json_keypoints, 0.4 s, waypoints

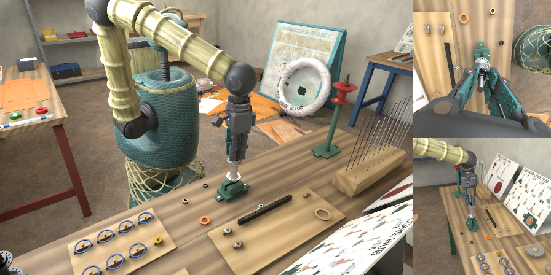R 656 -161 168, 1 0 -100, -87 49 -1, 21. Base. Camera 1081 -671 622, -63 57 -52, 67 74 0
{"arm": {"points": [654.5, -161.3, 288.2, 673.3, -171.4, 168.4, 637.9, -151.5, 168.0]}, "base": [0.0, 0.0, 0.000]}

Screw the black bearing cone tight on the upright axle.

{"arm": {"points": [654.4, -162.8, 287.9, 673.1, -173.0, 168.1, 637.9, -152.8, 167.7]}, "base": [0.1, 0.1, 0.000]}
